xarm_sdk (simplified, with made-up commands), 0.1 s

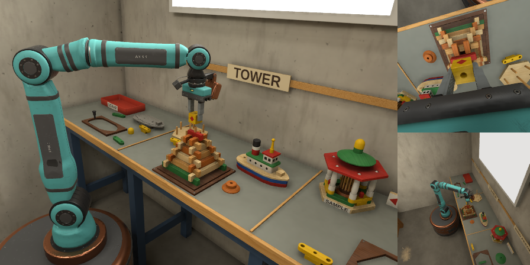R 556 -144 246, 0 0 -100, -40 92 0, 37. Base. Camera 155 -1129 636, 36 85 -40, 93 -38 4
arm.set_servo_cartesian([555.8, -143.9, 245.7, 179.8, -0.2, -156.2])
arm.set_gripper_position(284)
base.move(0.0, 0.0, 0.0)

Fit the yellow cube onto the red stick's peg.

arm.set_servo_cartesian([557.4, -145.4, 243.4, 179.8, -0.2, -156.1])
arm.set_gripper_position(4)
